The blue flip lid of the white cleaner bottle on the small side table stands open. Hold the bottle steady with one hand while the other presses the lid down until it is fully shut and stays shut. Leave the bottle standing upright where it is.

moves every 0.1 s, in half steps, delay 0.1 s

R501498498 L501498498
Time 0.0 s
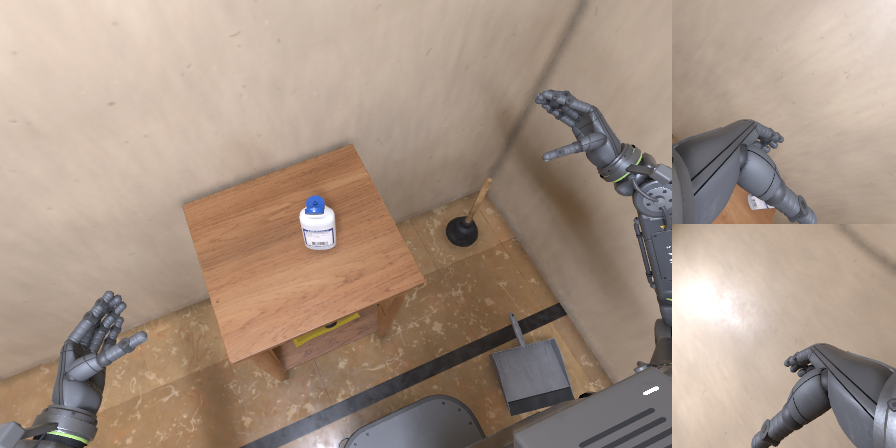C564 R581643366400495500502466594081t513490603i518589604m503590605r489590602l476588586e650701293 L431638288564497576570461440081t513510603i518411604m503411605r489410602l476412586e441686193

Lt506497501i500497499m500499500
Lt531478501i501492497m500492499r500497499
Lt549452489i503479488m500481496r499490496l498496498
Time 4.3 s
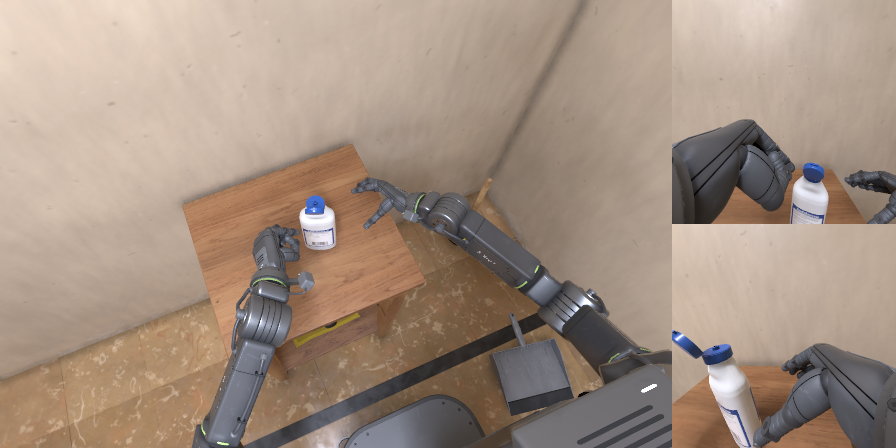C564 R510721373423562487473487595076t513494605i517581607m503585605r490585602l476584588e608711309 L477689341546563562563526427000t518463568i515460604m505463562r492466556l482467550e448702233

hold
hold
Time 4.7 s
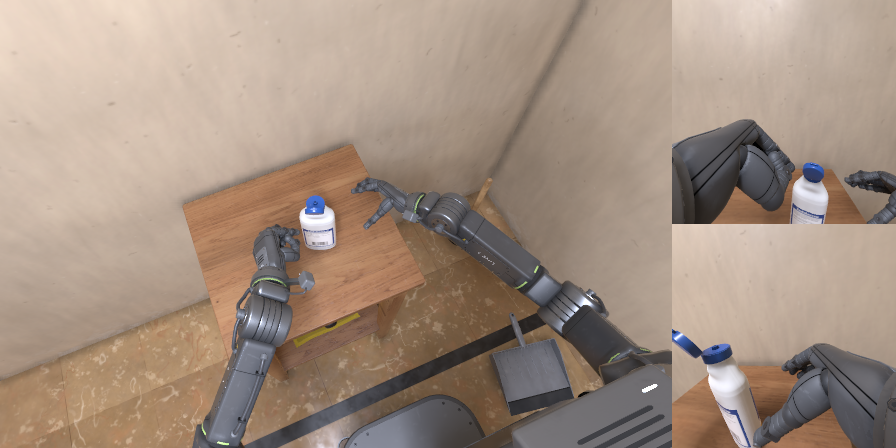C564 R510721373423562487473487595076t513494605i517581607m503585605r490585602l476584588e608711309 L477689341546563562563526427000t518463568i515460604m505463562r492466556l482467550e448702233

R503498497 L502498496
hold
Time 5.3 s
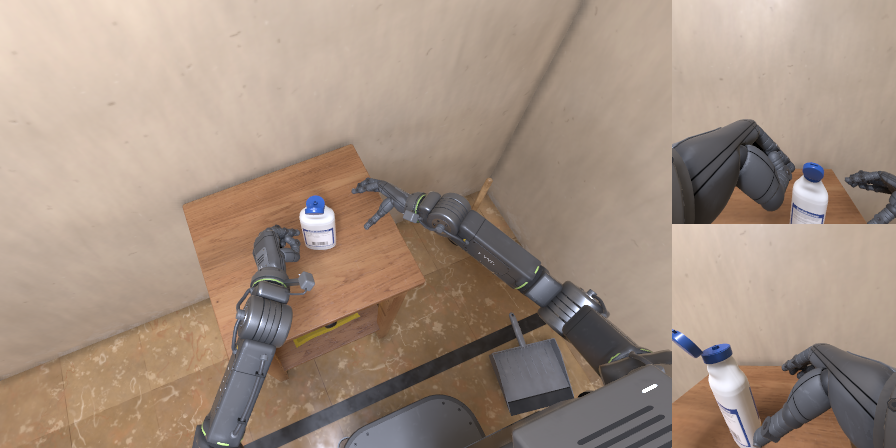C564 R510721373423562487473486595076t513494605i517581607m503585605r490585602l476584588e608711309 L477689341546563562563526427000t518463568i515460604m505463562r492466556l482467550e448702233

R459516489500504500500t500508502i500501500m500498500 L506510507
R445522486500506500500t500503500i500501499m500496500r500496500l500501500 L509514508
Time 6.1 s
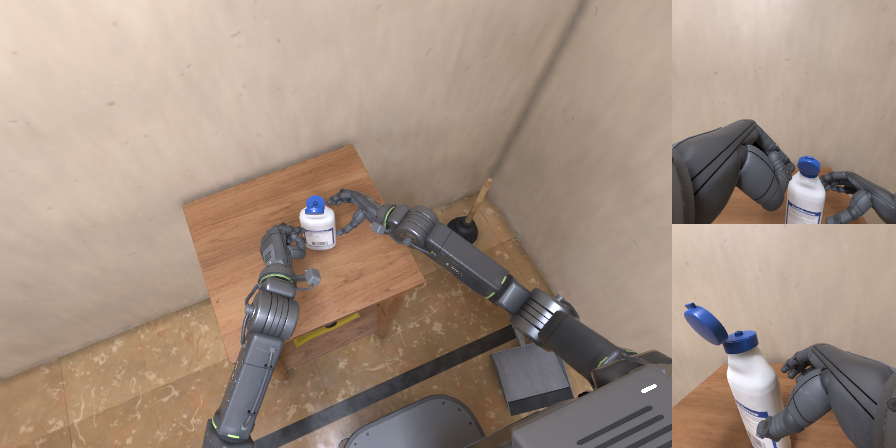C564 R494727369422562489476487596063t513501605i517576606m503576605r490576602l476580590e594713307 L479695345546563562563526427000t518463568i515460604m505463562r492466556l482467550e451705235

R466508492i500497500m500496500 L515522521
R476506494t500505500i500496500m500495500r500495500l500495500 L515520521
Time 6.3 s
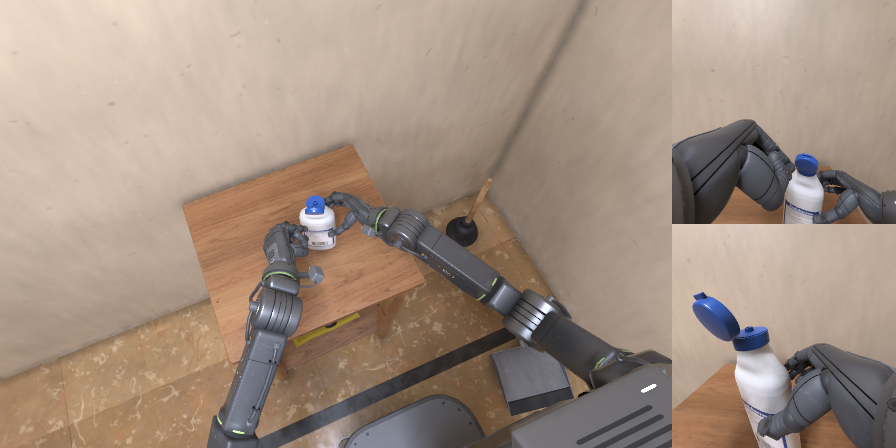C564 R490728369422562490476486596060t513503605i517576606m503574605r490573602l477576591e590713306 L480697347546563562563526427000t518463568i515460604m505463562r492466556l482467550e453706236

Rt500503500m500496500l500496500 L515520521
Rt500503500i500496500m500495500r500495500l500496500 L516518520
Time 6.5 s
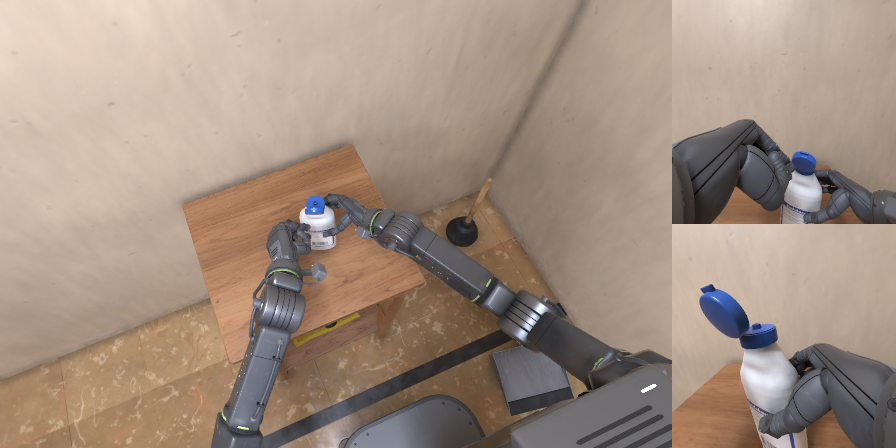C564 R487729369422562490477486596055t513505605i517573606m503571605r490571602l477573592e588713306 L481699349546563562563526427000t518463568i515460604m505463562r492466556l482467550e454707238

Rt500503500l500497500 L514514519
Rt500505500i500496500m500495500r500495500l500495500 L513512516
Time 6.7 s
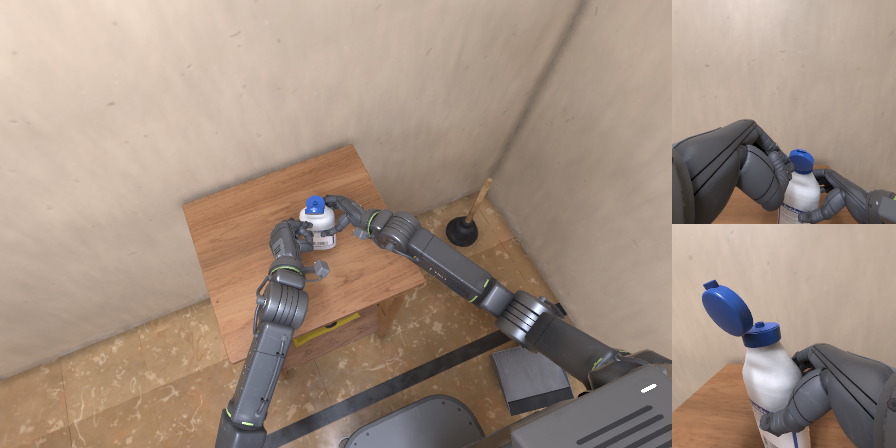C564 R487729368422562490477486596050t513507605i517572606m504568605r490568602l477570592e587712306 L482700350546563562563526427000t518463568i515460604m505463562r492466556l482467550e456708239

Rt500503500i500496500
Rt500504500i500496500 L506504507
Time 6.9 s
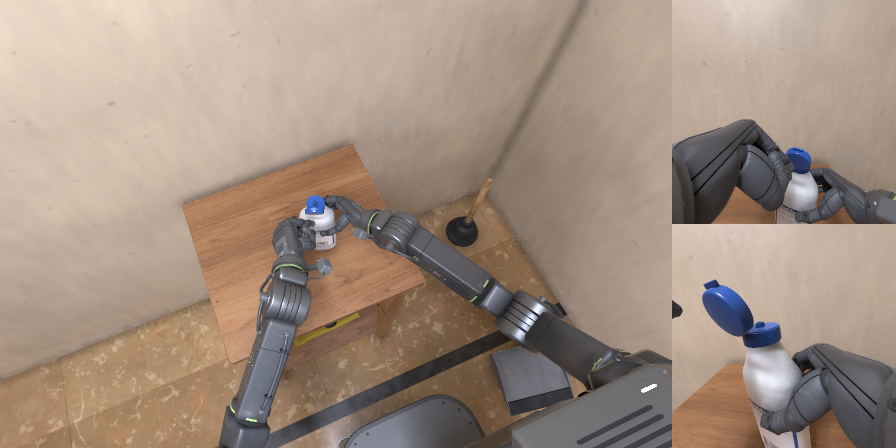C564 R487729368422562490477486596046t513509605i517569606m504566606r490566602l477568592e587712306 L483701352546563562563526427000t518463568i515460604m505463562r492466556l482467550e457708240

Rt500499500i500499500m500500499
Rt500506499i500497499m500498499r500497500l500497500 L504500502
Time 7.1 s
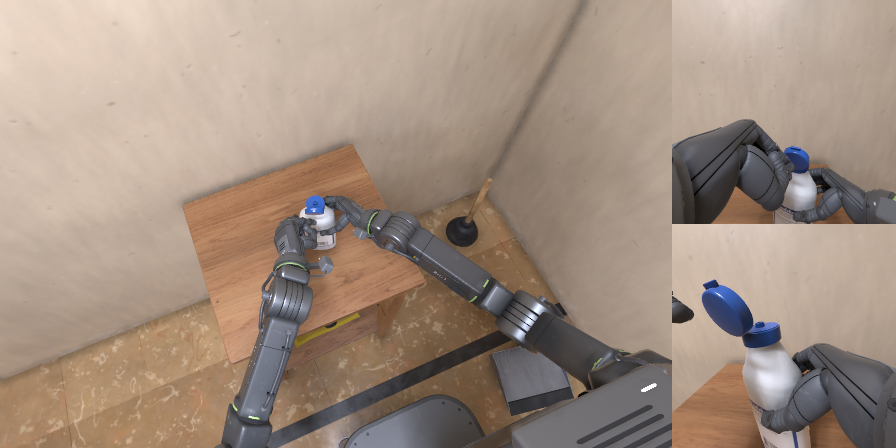C564 R487729369422562490477486596044t513510605i517568606m504565606r490564602l477566592e587712306 L484702353546563562563526427000t518463568i515460604m505463562r492466556l482467550e458708241

Rt500513498i500494499m500496499
Rt501519497i500491499m500494499
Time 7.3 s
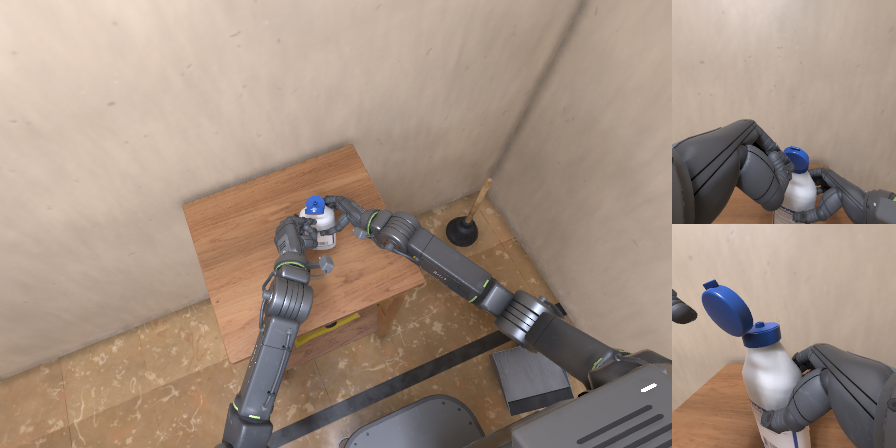C564 R487729368422562490477486596044t513510605i517568605m504565605r490563602l477565592e587712306 L484702353546563562563526427000t518463568i515460604m505463562r492466556l482467550e458708241

Rt501517497
Rt501518497i500489499m500492499r500498500l500497500
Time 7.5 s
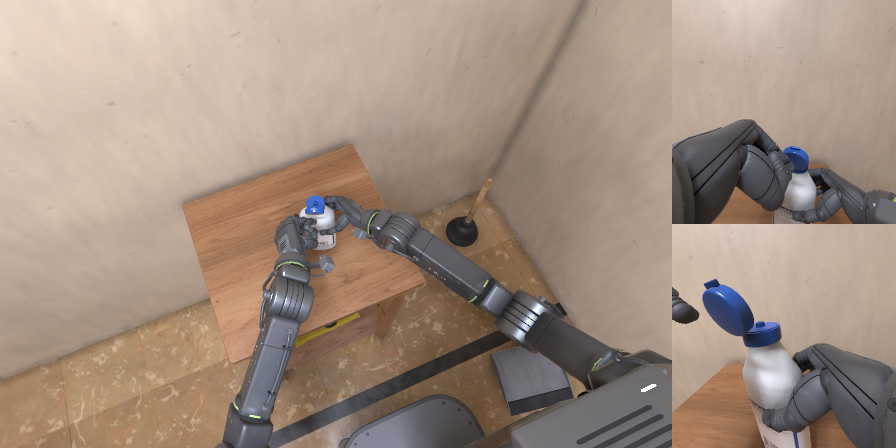C564 R487729368422562490477486596042t513512604i517567605m503565605r490561602l477563592e587712306 L484702353546563562563526427000t518463568i515460604m505463562r492466556l482467550e458709241

Rr500497500 L502498501
Rr500497499 L502498510
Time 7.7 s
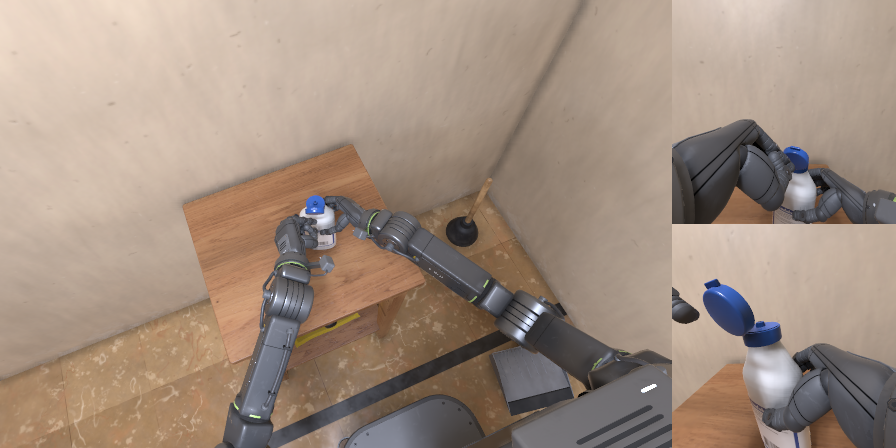C564 R487729368422562490477486596041t513512604i517567605m503564605r490561602l477562592e587712306 L484702353546563562563526427000t518463568i515460604m505463562r492466556l482467550e458709241

Rm500492498r500497499 L501496522
L500490535
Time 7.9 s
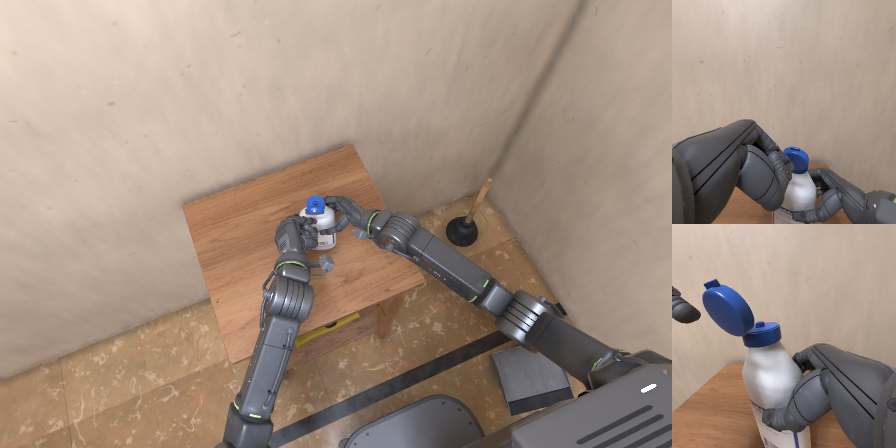C564 R487729368422562490477486596041t513512604i517567605m503564606r490560602l477560592e587712306 L484702354546563562563526427000t518463568i515460604m505463562r492466556l482467550e458708241

L501484544
L499486548
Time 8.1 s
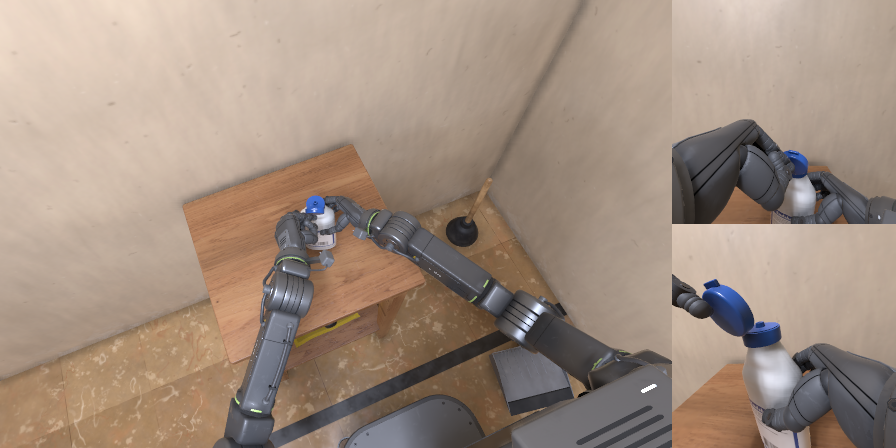C564 R487729368422562490477486596041t513512605i517567605m503564606r490560602l477560592e587712306 L484702356546563562563526427000t518463568i515460604m505463562r492466556l482467550e459708244

L499494548e506482546
L499504543
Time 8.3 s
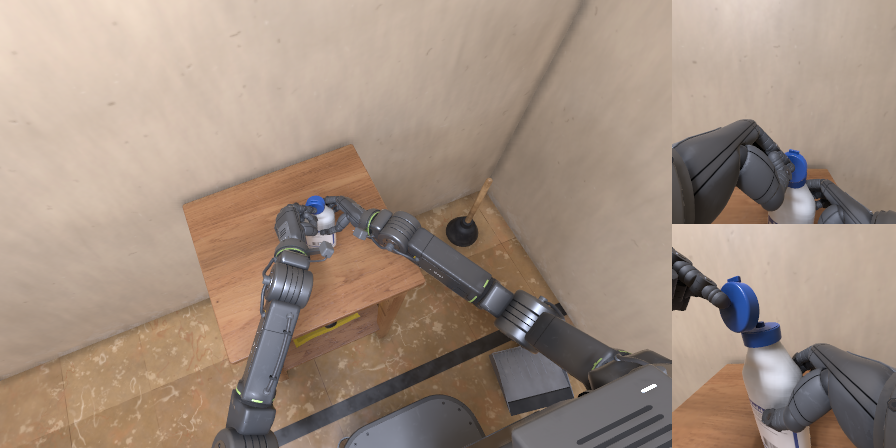C564 R487729368422562490477486596041t513512605i517567605m503563605r490560602l477560592e587712306 L484701360546563562563526427000t518463568i515461604m505463562r492466556l482467550e459707247

L500512535
L502518527
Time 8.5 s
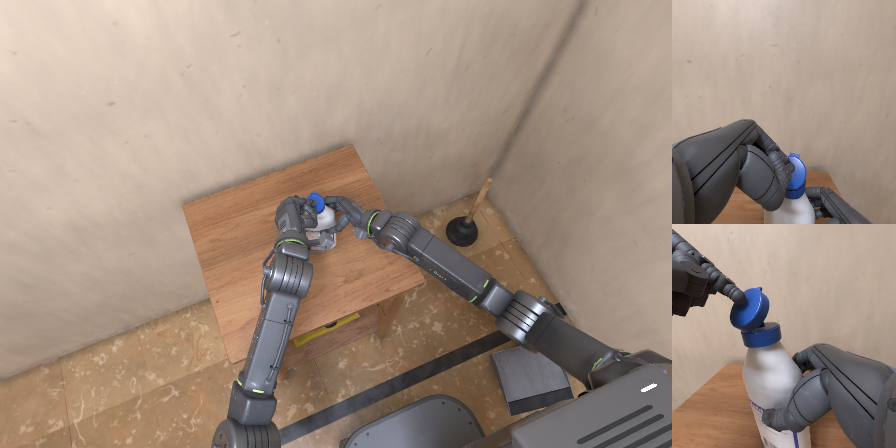C564 R487729368422562490477486596041t513512605i517567605m503563605r490560602l477560592e587712305 L484701364546563562563526427000t518463568i515461604m505463562r492466556l482467550e460706251

L501516518
L500516511
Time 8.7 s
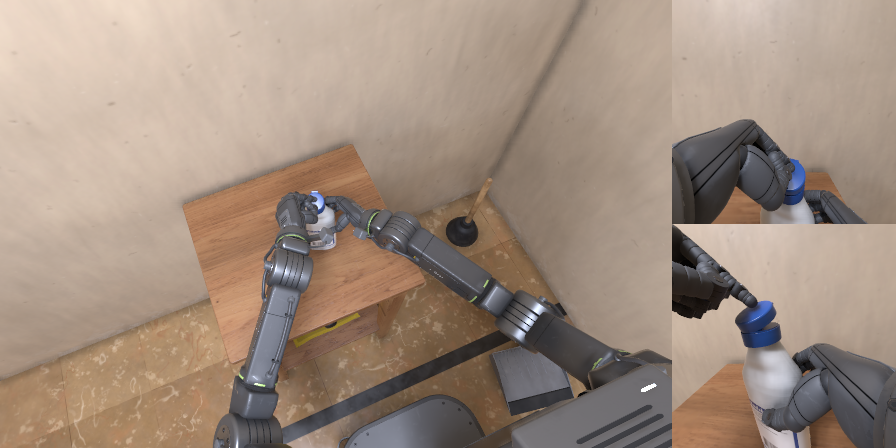C564 R487729368422562490477486596041t513512605i517567605m503563605r490560602l477560592e587713306 L484702366546563562563526426000t518463568i515461604m505463562r492466556l482467550e461705252

L501514507
Rt500519496 L501514503
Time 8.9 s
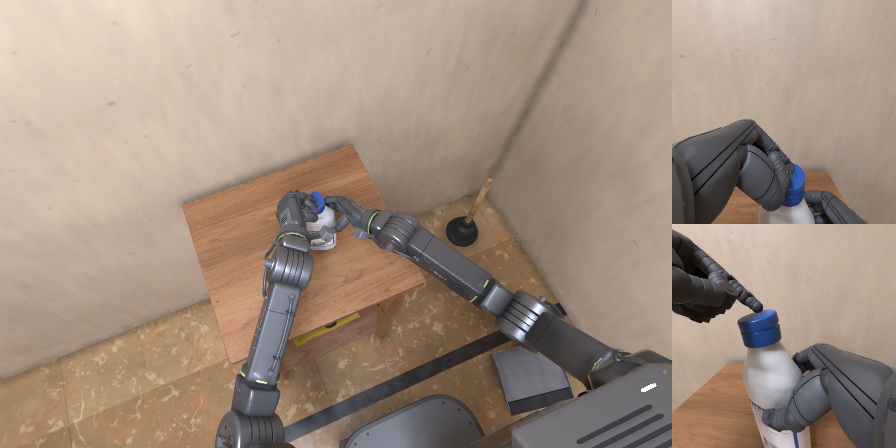C564 R487729368422562490477486596041t513512605i517567605m503563605r490560602l477560592e587713306 L484703368546563562563526427000t518463568i515461604m505463562r492466556l482467550e461705253

L502516501
L502520501
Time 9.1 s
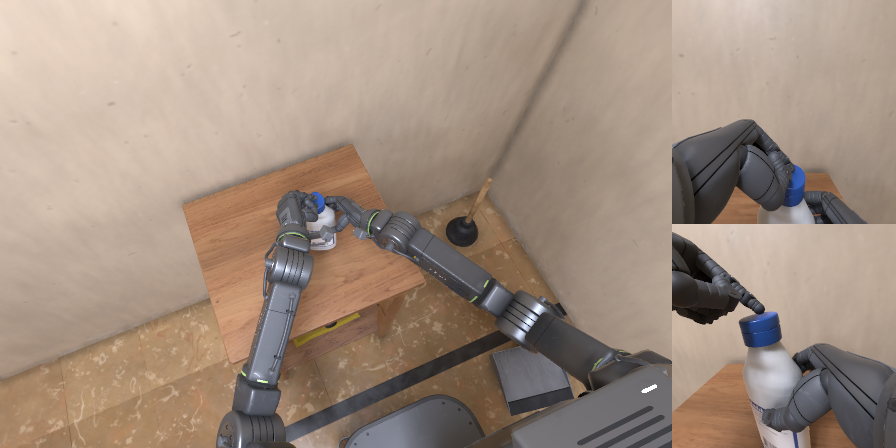C564 R487729368422562490477486596041t513512605i517567605m503563605r489560602l477560592e587712306 L484704368546563562563527427000t518463568i515461604m505463562r492466556l482467550e462706253

L502522501
Li500498501
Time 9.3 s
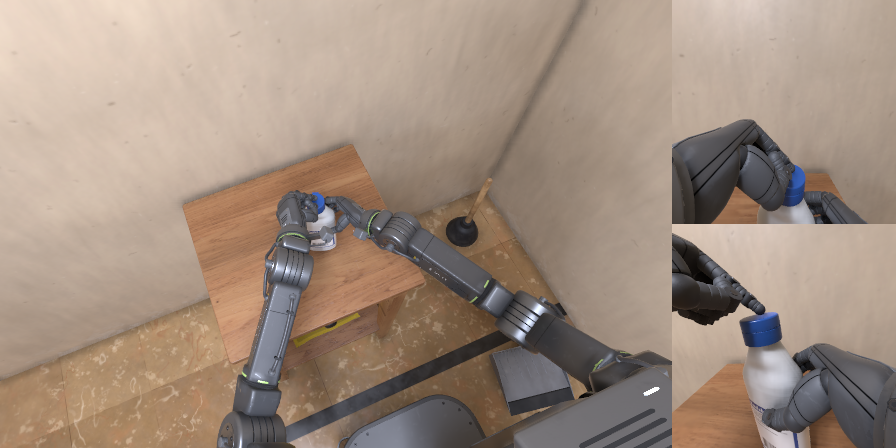C564 R487729368422562490477486596041t513512604i517567605m503563605r489560602l477560592e587712306 L484704368546563563563527427000t518463568i515461604m505463562r492466556l482467550e462706253

hold
Li499498501
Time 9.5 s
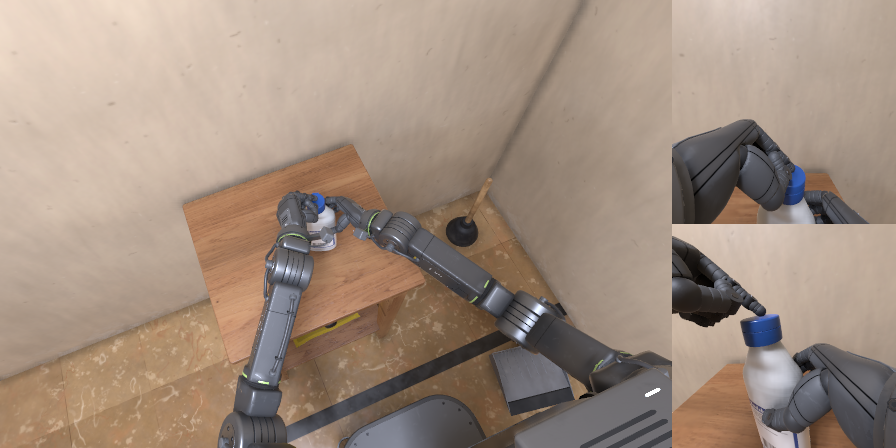C564 R487729368422562490477486596041t513512604i517567605m503563605r489560602l477560592e587712306 L484704368546562563563527427000t518463568i515461604m505463562r492466556l482467550e462706253

Li499499500
hold
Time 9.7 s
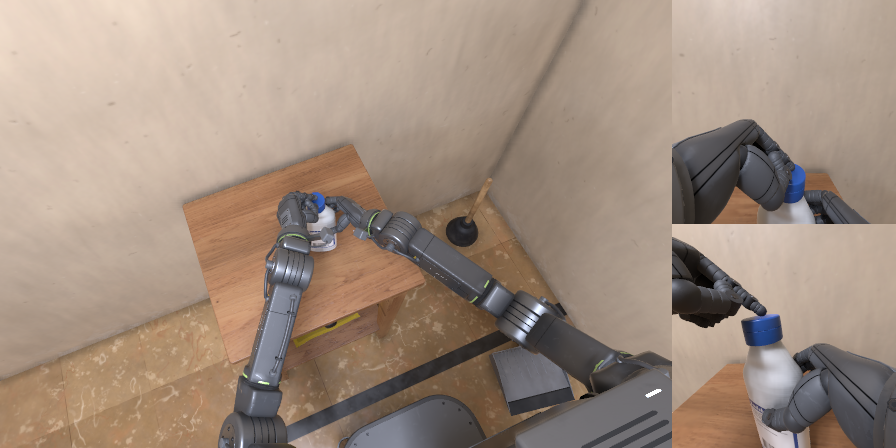C564 R487729368422562490477486596041t513512604i517567605m503563605r489559602l477560592e587712306 L484704368546562563563527427000t518463568i515459605m505463562r492466556l482467550e462706253

Rt499519497m501493498r500499500 Li499499500
L500516500i499497501
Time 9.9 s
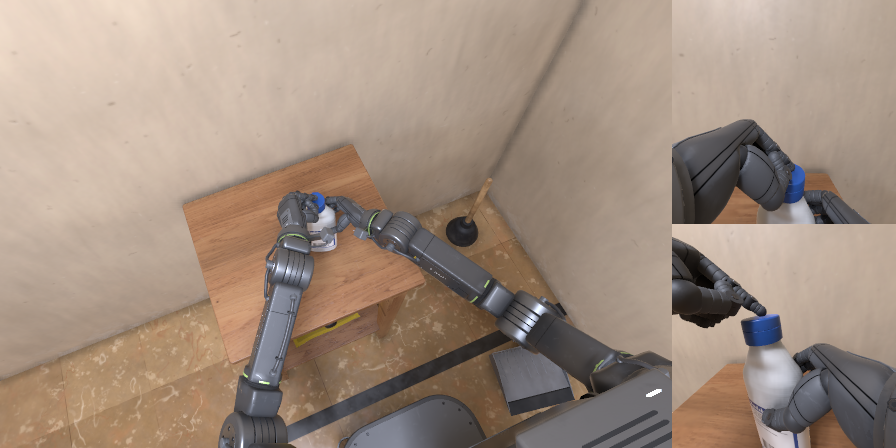C564 R487729368422562490477486596041t513511604i517567605m503563605r489559602l477560592e587712306 L484704368546562563563527427000t518463568i515460605m505463562r492466556l482467550e462706253

L498506499i499497501
L497492497
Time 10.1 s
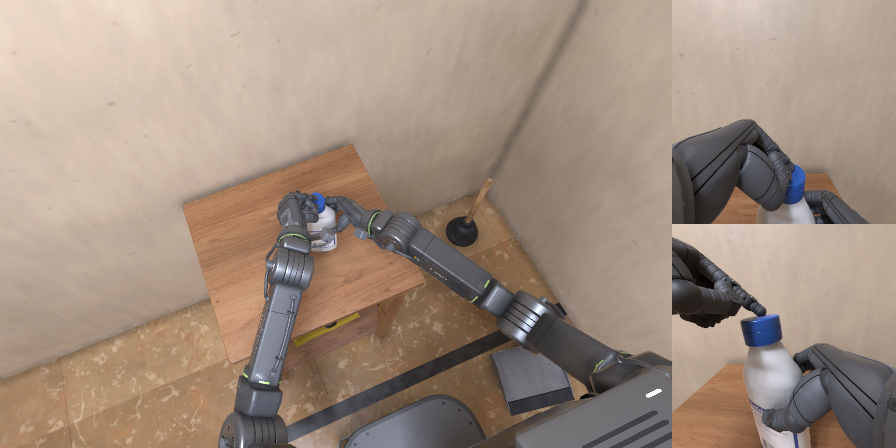C564 R487729368422562490477486596041t513511604i517566605m503563605r489560602l477560592e587712306 L484704368546562563563527427000t518463568i515460604m505463562r492466556l482467550e462706253

L492470492i499499500
Rt499514498i500492499m500495499 L487448484i499500500
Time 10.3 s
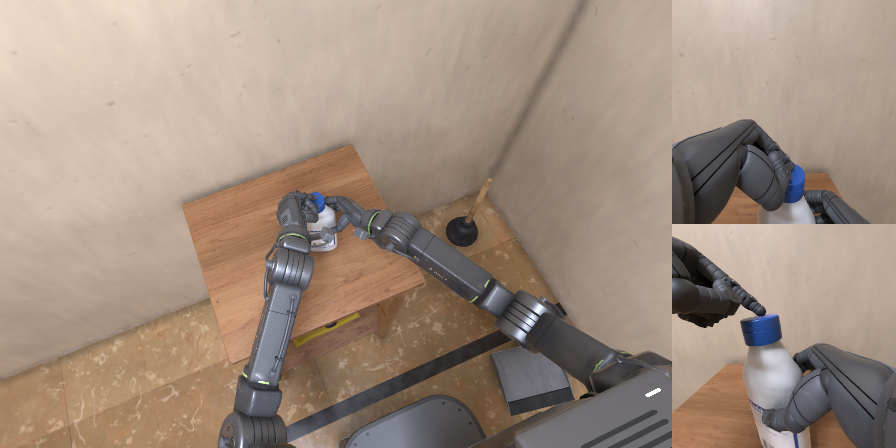C564 R487729368422562490477486596041t513511604i517566605m503563605r489559602l477560592e587712306 L484704368546563563563527427000t518463568i515458605m505463562r492466556l482467550e462706253

Rt500505500i500498500m500498500 L482432471i500501500
Rt500499500i500501500m500501500r500501500l500501500 L476430459
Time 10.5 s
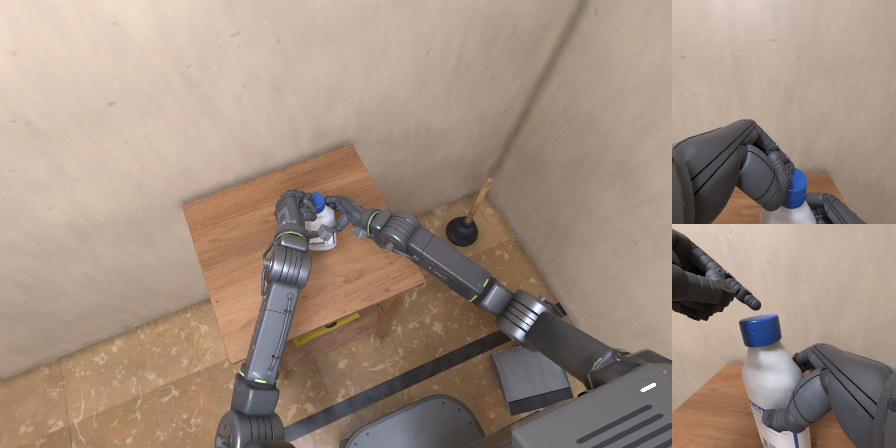C564 R487729369422562490477486596041t513511604i517566605m503563605r489559602l477560592e587712306 L482701367546563562563526427000t518463568i514459605m505463562r492466556l482467550e460705253

Ri500502500m500502500r500502500l500502500 L469434454i500501500
R503498499t500499500i500502500m500502500r500503500l500503500 L466440451
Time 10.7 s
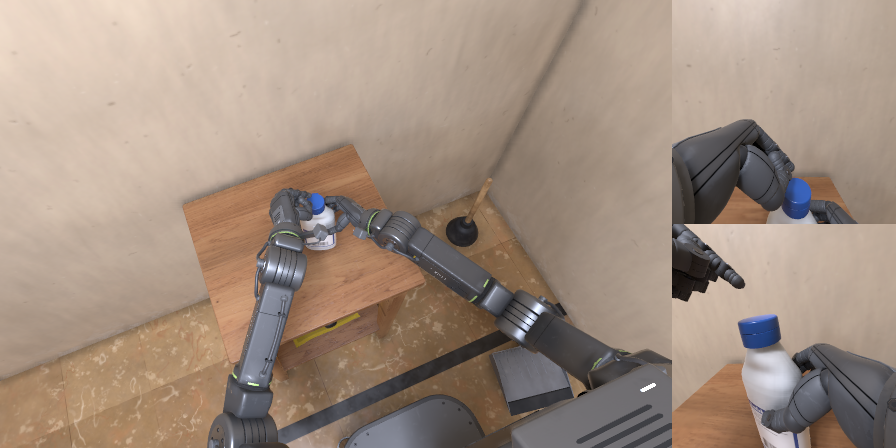C564 R487729368422562490477486596043t513510605i517567606m503564606r489560602l477560592e587713306 L481696365546563562563526427000t518463568i514459605m505463562r492466556l482467550e458703252

R515494500t500498500i500503500m500503500r500503500l500503500 L464444448e453472467
R532490502t500495500i500506500m500507500r500507500l500507500 L462450445
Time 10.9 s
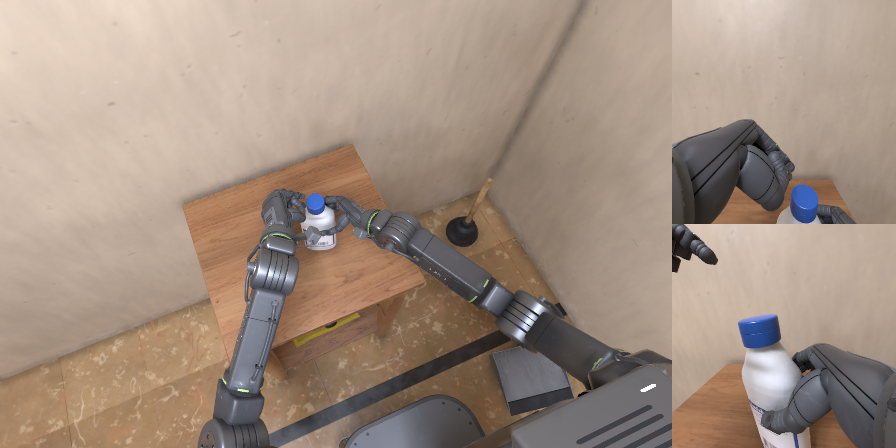C564 R487729368422562490477486596045t513509604i517568605m503565606r489561602l477562592e587712306 L478691361546563562563526427000t518463568i514460605m505463562r492466556l482467550e455702250

R556480506t500491500i500510500m500512500r500514500l500513499e544506503 L463454443
R579472509t500487500i500514500m500516500r500520500l500516498e563504505 L464460446
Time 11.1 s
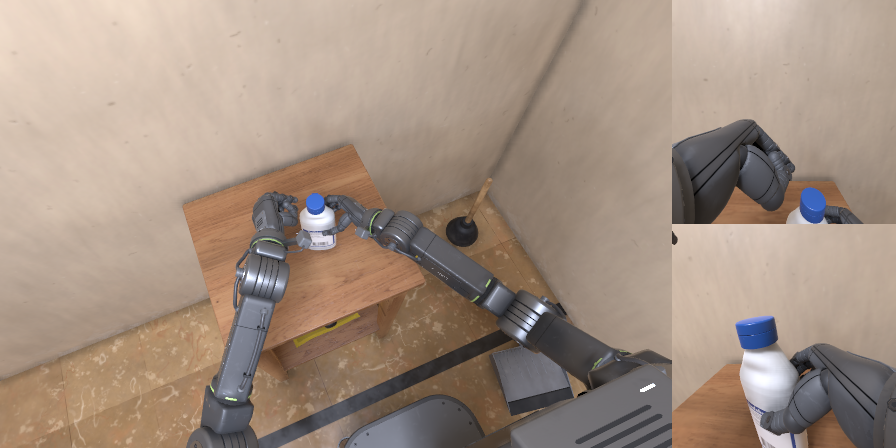C564 R488729369422562490477486596049t513507604i517571606m503568606r489564602l477565592e589713306 L475687357546563562563526427000t518463568i515461604m505463562r492466556l482467550e451699247

R595464512t500485499i500512500m500517500r500520500l500516496e577500509 L468466452
R603456513i500508499m500513499r500512500l500511496e587494511 L474474459
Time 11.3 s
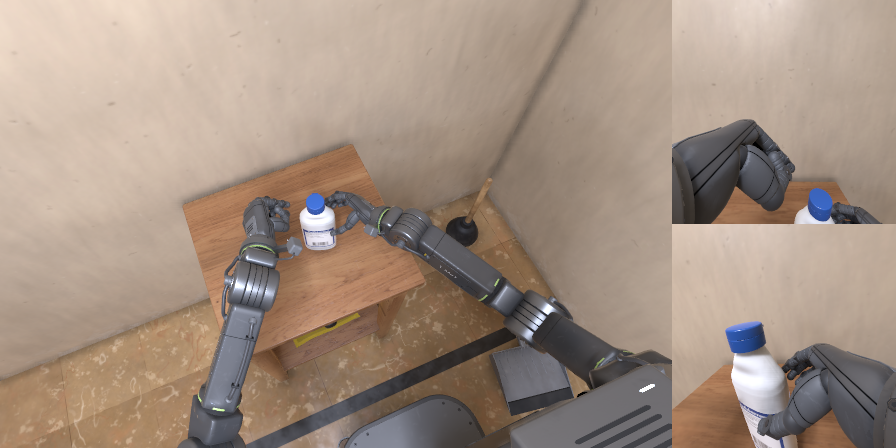C564 R494727370422562490477486596065t513500605i517579606m503577606r489575603l477575591e593713306 L471683352546563562563526427000t518463567i515461604m505463562r492466556l482467550e447697243

R603450513i500505498m500507499r500507500l499508496e588488513 L482480471
R600444514r500504500e585484514 L487488479
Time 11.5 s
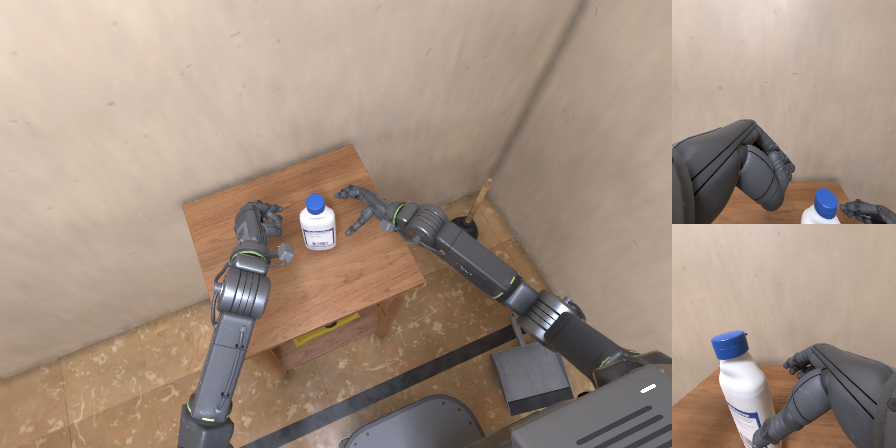C564 R502724371422562490477486596081t513491604i517586605m503587606r489587603l477583588e600713306 L469681349546563562563526427000t518463568i515461604m505463562r492466556l482467550e445696240

R589446511 L492492488
R574450510
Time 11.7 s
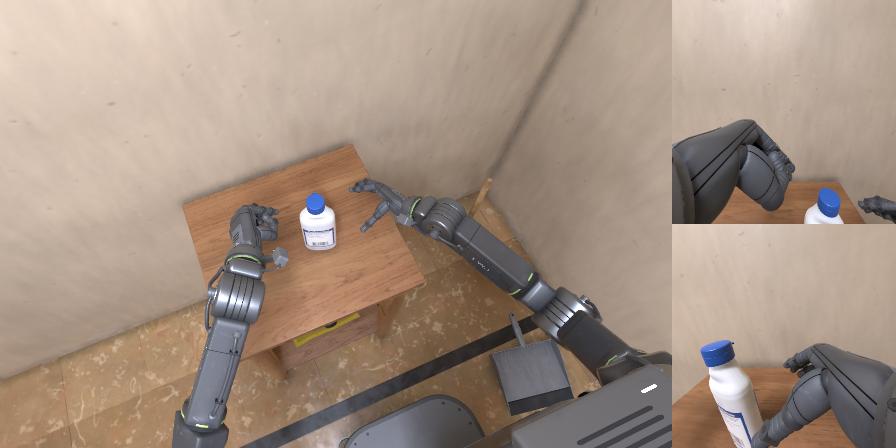C564 R510720372422562491477486596081t513490603i517586605m503590605r489589603l476587586e607712307 L468680347546563562563526427000t518463568i515461604m505463562r492466556l482467550e444695238

R556460506
R540470504
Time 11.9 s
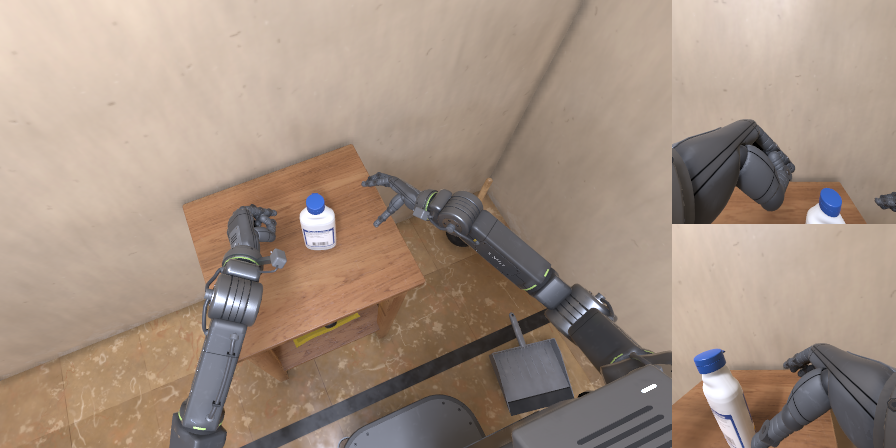C564 R516715373422562490477486596081t513490603i517586605m503590605r489591602l476588586e613711308 L467680346546563562563526427000t518463568i515461604m505463562r492466556l482467550e443695238

R523482501
hold
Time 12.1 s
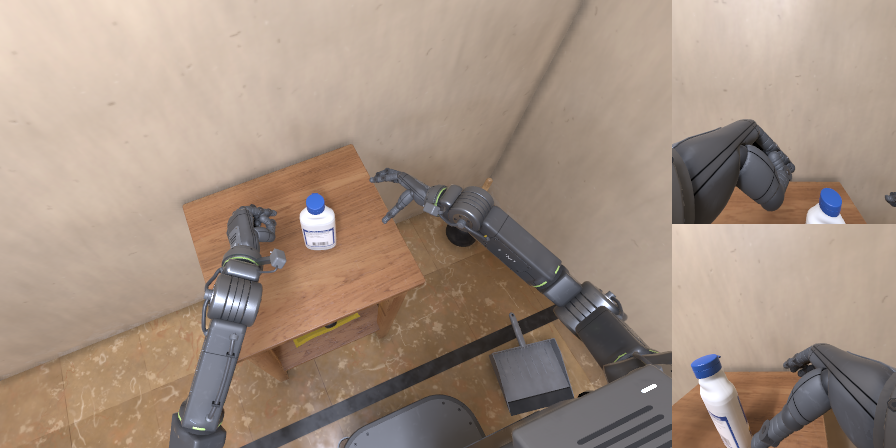C564 R520713374422562490477486596081t513490603i517586605m503590605r489591602l476588586e616710309 L467680346546563562563526427000t518463567i515461604m505463562r492466556l482467550e443695238

hold
hold
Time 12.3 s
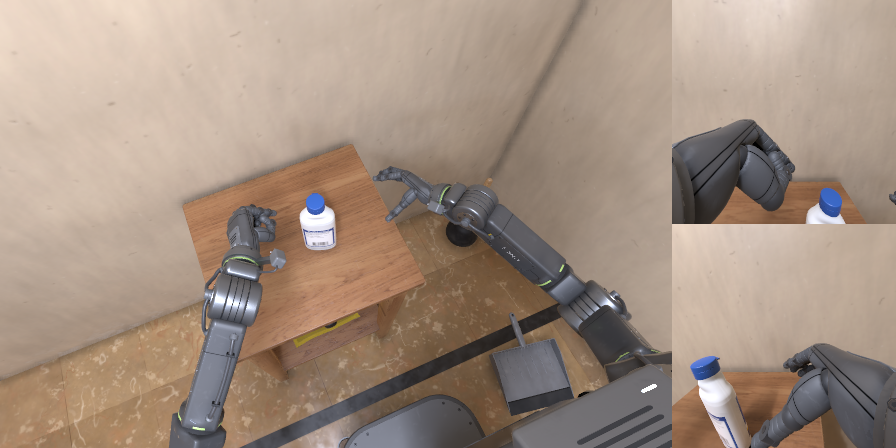C564 R521712374422562490477486596081t513490603i517586605m503590605r489591602l476588586e617709309 L467680346546563562563526427000t518463568i515461604m505463562r492466556l482467550e443695238

hold
hold
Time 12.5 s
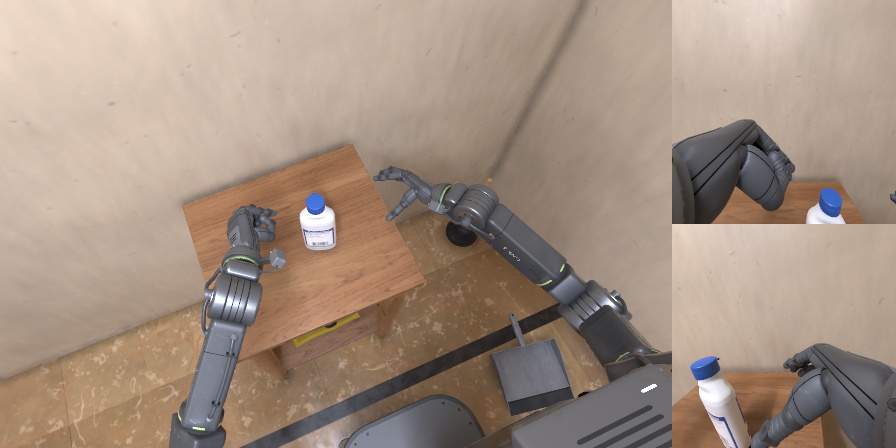C564 R521712374422562490477486596081t513490603i517586605m503590605r489591602l476588586e617709309 L467680346546563562563526427000t518463567i515461604m505463562r492466556l482467550e443695238

hold
hold
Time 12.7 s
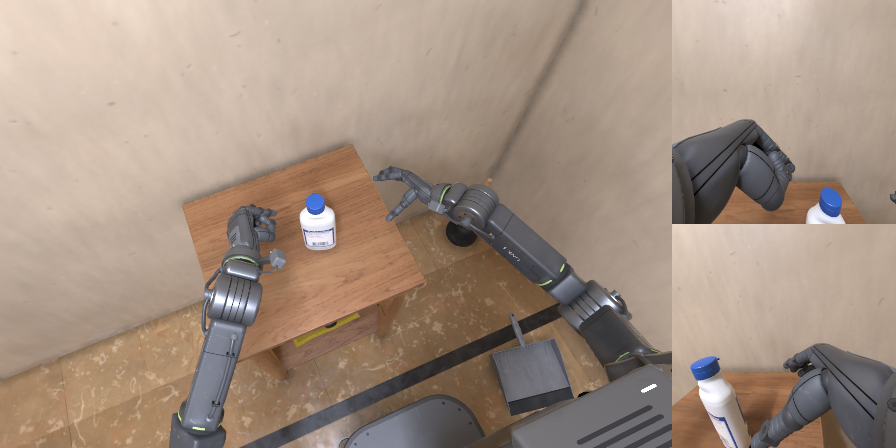C564 R521712374422562490477486596081t513490603i517586605m503590605r489591602l476588586e617709309 L467680346546563562563526427000t518463568i515461604m505463562r492466556l482467550e443695238

hold
hold
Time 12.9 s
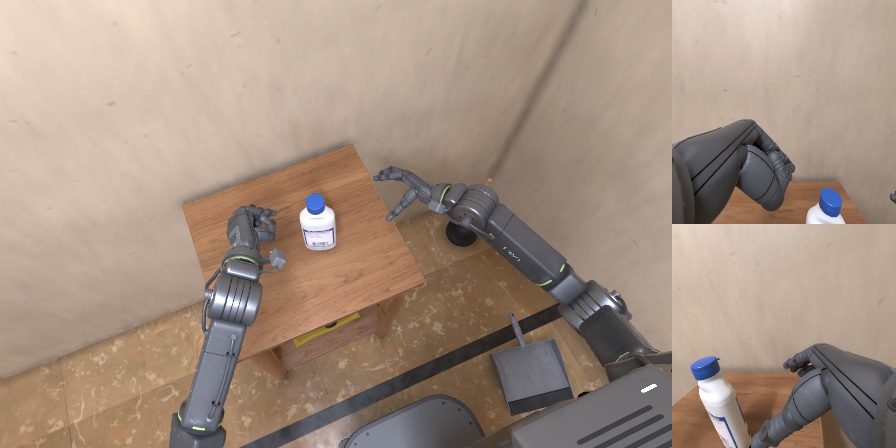C564 R521712374422562490477486596081t513490603i517586605m503590605r489591602l476588586e617709309 L467680346546563562563526427000t518463567i515461604m505463562r492466556l482467550e443695238

hold
hold
